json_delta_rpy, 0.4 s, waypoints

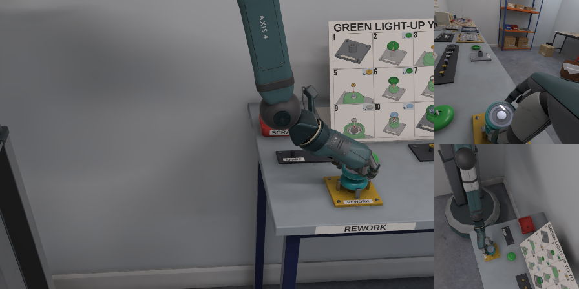R 673 -77 63, 42 38 -83, 68 -73 1, 33, tips 14 13 124, 15 78 125, 7 43 64. Camera 263 -808 627, 14 83 -53, 98 -17 -2

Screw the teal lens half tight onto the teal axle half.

{"arm": {"position": {"x": -1.2, "y": -0.4, "z": -1.0}, "rotation": {"roll": 13.8, "pitch": -13.5, "yaw": -12.4}, "grip": 0.19, "thumb": {"thumb_x": 4.3, "thumb_y": 13.8, "thumb_z": -1.5}, "index": {"index_x": 1.2, "index_y": -12.1, "index_z": -1.7}, "middle": {"middle_x": 0.0, "middle_y": 1.9, "middle_z": -1.6}}}
